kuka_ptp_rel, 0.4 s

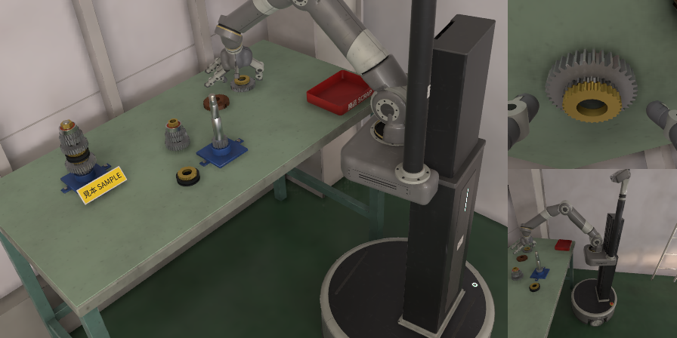R joints 1 39 -4 87 -40 48 -31, 742 -141 40, 24 -37 -90, 84 55 0, 106, tips 0 -65 176, 30 124 157, 0 65 178, -30 124 158. Torso joints 671. Base. Camera -527 1307 1094, 52 -59 -61, -80 -59 -11

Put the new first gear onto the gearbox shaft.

PTP_REL {A1 -5.80, A2 0.47, A3 -5.12, A4 3.75, A5 -5.62, A6 -5.36, A7 10.91}
GRIP(105.9)
SET_index({index_x 0.0, index_y 1.0, index_z -0.5})
SET_ring({ring_x 0.0, ring_y 1.1, ring_z -1.1})
